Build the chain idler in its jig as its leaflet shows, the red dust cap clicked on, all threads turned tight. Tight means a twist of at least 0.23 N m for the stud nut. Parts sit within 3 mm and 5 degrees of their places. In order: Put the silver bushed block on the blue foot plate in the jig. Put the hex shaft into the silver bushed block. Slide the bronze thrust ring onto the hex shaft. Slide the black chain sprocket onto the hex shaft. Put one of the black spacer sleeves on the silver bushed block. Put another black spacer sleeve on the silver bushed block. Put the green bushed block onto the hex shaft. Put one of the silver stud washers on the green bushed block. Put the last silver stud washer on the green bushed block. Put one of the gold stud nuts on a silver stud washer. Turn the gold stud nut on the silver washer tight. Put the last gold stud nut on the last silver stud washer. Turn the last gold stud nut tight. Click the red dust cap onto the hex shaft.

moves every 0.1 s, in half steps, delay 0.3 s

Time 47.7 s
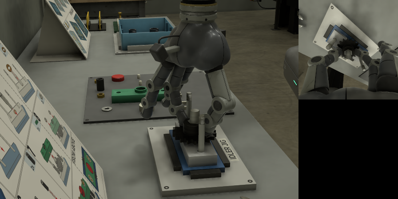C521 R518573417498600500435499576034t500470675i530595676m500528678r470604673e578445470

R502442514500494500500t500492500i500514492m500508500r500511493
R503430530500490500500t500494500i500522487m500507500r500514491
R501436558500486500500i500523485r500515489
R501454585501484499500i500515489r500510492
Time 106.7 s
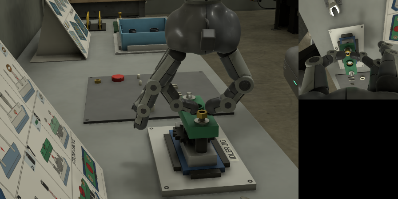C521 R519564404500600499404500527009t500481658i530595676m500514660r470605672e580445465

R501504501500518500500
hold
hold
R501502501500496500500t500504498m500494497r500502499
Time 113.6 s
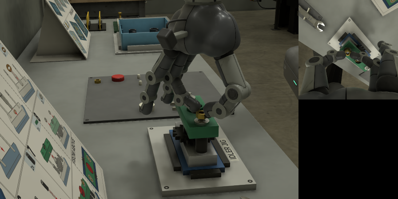C521 R519564404500600500421500561011t500481658i530594677m500515660r470598676e580445464

R500500500500404500500i500504498r500503498
R501500499500402500500i500516491r500514491
R501500499499400499500t500501500i500519489r500519488
R500500500499398499500i500519488r500516489
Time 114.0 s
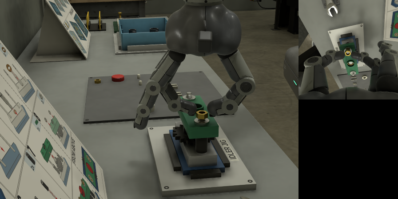C521 R519564404500600500400500496016t500478658i530596676m500518660r470599675e578446466

R500500500500398500500i500514489r500513490
R501500499500400500500i500510492r500505495
R501500499500400500500i500507494r500504497
R500500500500400500500r500503497
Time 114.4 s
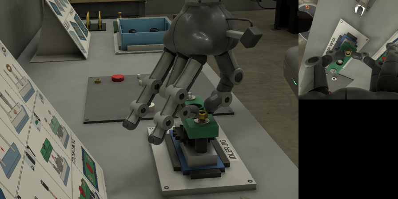C521 R519564404500600500432500427016t500479658i530617663m500519660r470617664e577446467

R501500501500398500500
R501498501500398500500r500505496
R501498501500400500500r500510491
R503500500500400500500r500509492
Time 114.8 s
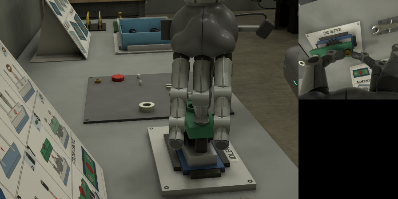C521 R520564403500600500504500400016t500479658i530624657m500519660r470617664e575446469

R501502501501398501500r500505496
R501500501500400500500r500504496
R501500501500400500500r500502498
R499500501500400500500
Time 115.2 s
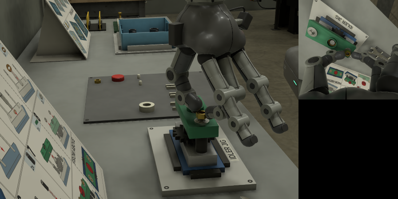C521 R520564404500600500573500432016t500479658i530624657m500519660r470623659e573446472

R500500500500400500500
R500500500500402500500
R500500503500434500500
R501500501500476500500
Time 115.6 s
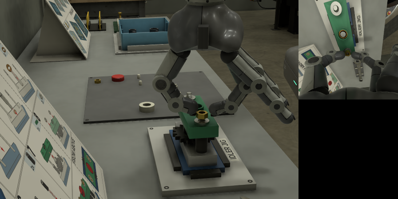C521 R520564404500600500600500503016t500479658i530624657m500519660r470625657e570447474

R500500500500496500500
hold
R500500500t500503500m500497500
R500500500500502500500t500505500m500495500
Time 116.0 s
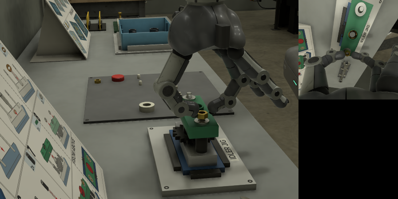C521 R520564404500600500595500533016t500479658i530624657m500519660r470625657e569448476

R500500500500506500500t500505500m500495500
R503500500500518500500t500499500m500495500
R503500500500532500500t500500499m500499499
R503502500500558500500t500503497i500498502m500496497r500497503
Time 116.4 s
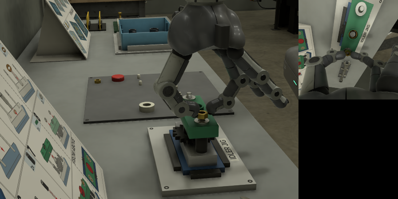C521 R520564404500600500595500530010t500481659i530624657m500515660r470625657e569448475

R500502500500586500500i500495505r500493506
R500500500500598500500t500505498i500493506m500495498r500493506
R500500500500600500500t500505498i500492506m500494498r500493505
R500500500500602500500i500493505m500493497r500492506
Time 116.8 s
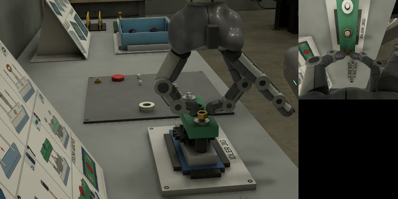C521 R520564404500600500599500487010t500481658i530623659m500514660r470622659e571447474

R500500500500602500500t500506497i500492506m500492496r500492506
R500500500500602500500i500492505m500491496r500492505
R500500500500600500500t500507496i500492505m500491495r500492505
R500500500500600500500i500492505m500490495r500492505
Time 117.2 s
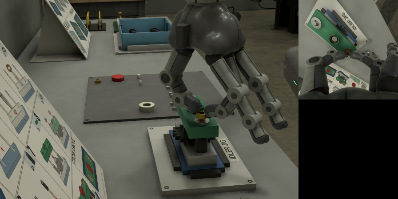C521 R520564403500600500561500421010t500481658i530613666m500514660r470613667e573446471

R499500501500602500500i500492505r500492505
R499500501500602500500i500492504r500493504
R499500501500602500500
R500500503499602501500
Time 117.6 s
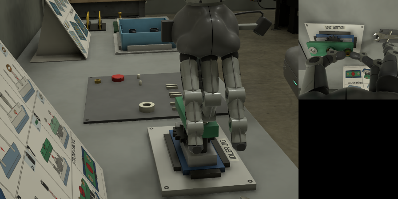C521 R520564403500600500488500401009t500481658i530603672m500514660r470603673e575446469

R500500503499600501500i500496502r500498501
R500500503500600500500
R500500503500602500500
R500500503500602500500
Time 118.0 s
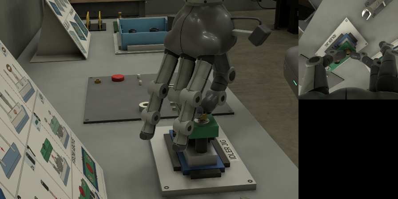C521 R519564403500600500421500438009t500482658i530597675m500514660r470599675e577446467

R501502504500598500500
R501502504500596500500
R501500504500598500500
R503500503500598500500
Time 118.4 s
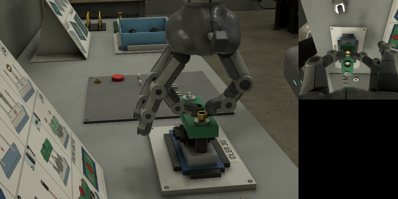C521 R519564404500600500401500511009t500482658i530594677m500514660r470598675e578446465

R503502503500570500500
R503500503500530500500
hold
hold
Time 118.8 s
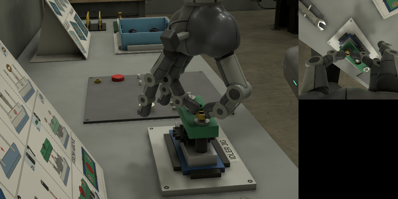C521 R519564404500600500429500570009t500482658i530594677m500514660r470598675e580445464

R501500501500496500500t500504498m500493497
R501500501500492500500t500501499m500498499
R501500501500478500500t500499500m500501500
R501502501500462500500t500497500m500503500
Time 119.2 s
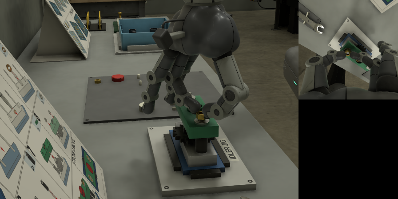C521 R519564404500600500431500572009t500482658i530594677m500514660r470598675e580445464

R500502500500436500500t500496500m500503500
R500500500500414500500t500498500m500503500
R499498499500404500500i500509496m500502500r500508496
R499500499500402500500i500511494r500510494
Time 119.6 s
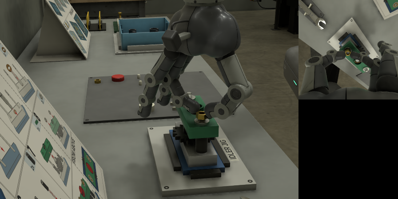C521 R519565404500600500413500549014t500479658i530594677m500516660r470598675e579445465

R500500500500402500500i500517490r500514491
R501500499500404500500i500516490r500516488
R501500499500402500500i500516489r500515489
R500500500500400500500t500501500i500512491r500511492
